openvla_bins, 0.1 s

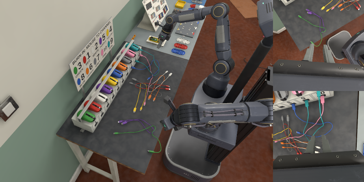R 170 -338 1543, -31 69 65, 41 -52 75, 16. L 139 148 954, -23 28 93, 85 -40 33, 26. Base. Camera 1187, 2 -61 -79

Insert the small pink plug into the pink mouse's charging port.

131 129 126 139 130 125 38 128 128 128 128 128 128 59 128 128 128
